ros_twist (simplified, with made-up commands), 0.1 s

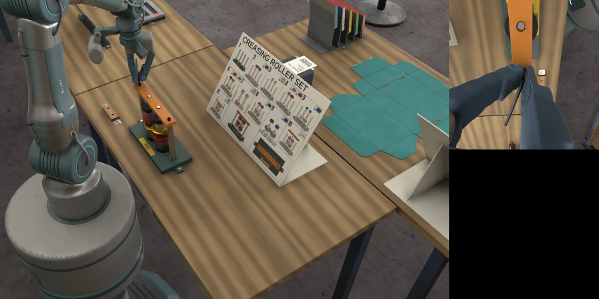R 378 162 208, -2 -3 -100, -86 51 1, 4. Base. Camera -264 -873 1111, 49 50 -71, 71 -70 0

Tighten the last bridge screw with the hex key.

twist: {linear: {x: 0.008, y: 0.002, z: -0.001}, angular: {x: -0.04, y: -0.02, z: -2.07}}
gripper: {position: 0.000}
cmd_vel: {linear: {x: 0.000, y: 0.000}, angular: {z: 0.00}}
